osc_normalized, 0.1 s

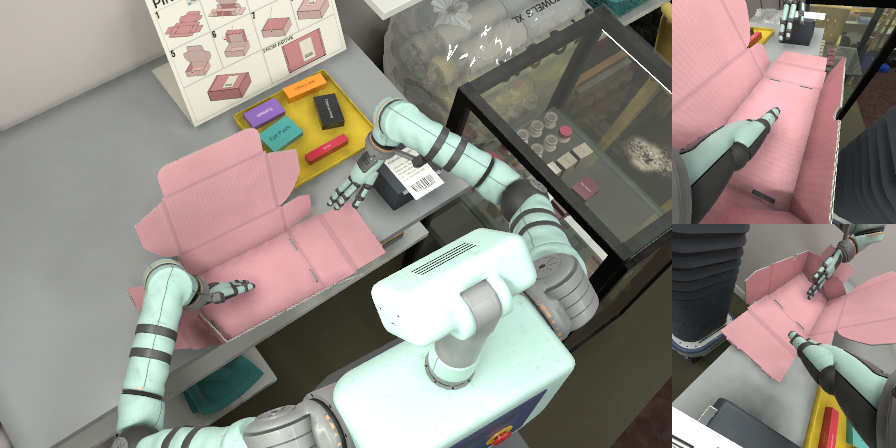R 486 -209 920, -3 -29 -96, 4 96 -29, 24, tips 46 87 62, 22 121 81, 4 128 86. L 370 158 883, -64 -16 -75, -64 65 40, 25, tips 47 -87 63, 23 -119 83, 10 -131 83. Base. Camera -184 380 2340, 39 -30 -87, -50 -86 7

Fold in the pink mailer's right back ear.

[0.142, 0.027, -0.028, 0.000, 0.000, 0.000, 0.40, 0.000, 0.000, 0.000, 0.000, 0.000, 0.000, 0.000, 0.000, 0.000, 0.002, 0.001, -0.001, 0.000, 0.000, 0.000, 0.76, 0.000, 0.000, 0.000, 0.000, 0.000, 0.000, 0.000, 0.000, 0.000, 0.000, 0.000, 0.000]
